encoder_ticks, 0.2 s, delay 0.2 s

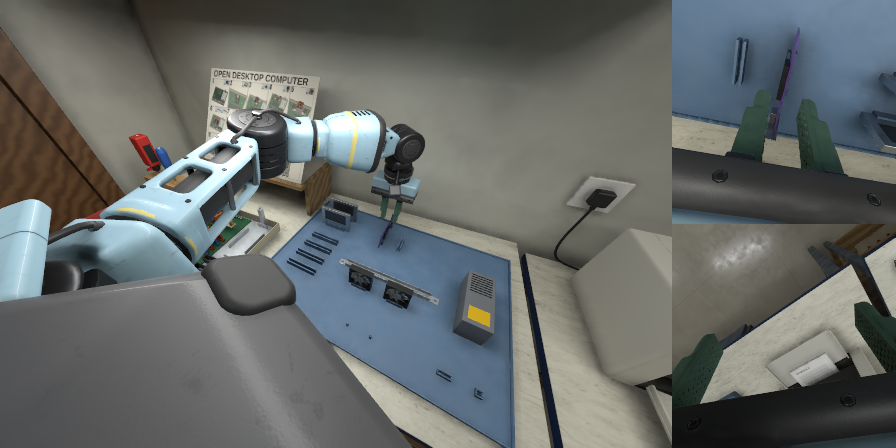R joints 27 117 38 114 -49 108 -140, 331 -374 400, 0 0 -100, 0 100 0, 110. L joints 125 41 -104 70 98 -82 47, 621 335 104, 0 -1 -100, -33 94 0, 24. Torso joints 379. Base. Head 49 41. Camera 180 63 509, 49 56 -66, 75 -66 0
2360,3374,2484,3342,1489,3275,457,110,3472,2519,859,2843,3168,1116,2581,24,379,0,0,2048,2603,2518

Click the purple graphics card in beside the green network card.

2360,3374,2484,3342,1489,3275,457,110,3430,2518,860,2835,3149,1151,2577,24,379,0,0,2048,2602,2518
